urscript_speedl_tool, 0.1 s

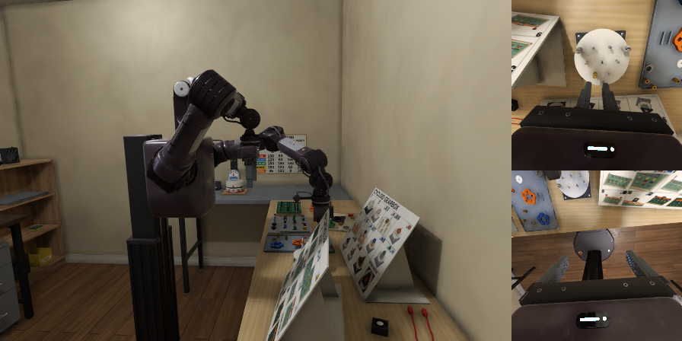R -20 193 1030, 0 100 0, -11 0 -99, 110. L 226 416 1069, 0 100 0, 24 0 97, 20. Base. Camera 545, 0 15 99, 100 3 0

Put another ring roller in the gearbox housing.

speedl(in_tool([-0.002, 0.003, 0.000, 0.00, 0.00, 0.00]), a=5) # right
rq_move(0) # right
speedl(in_tool([-0.025, 0.217, -0.015, 0.00, 0.00, 0.00]), a=5) # left
rq_move(195) # left
set_base([0.000, 0.000, 0.00])
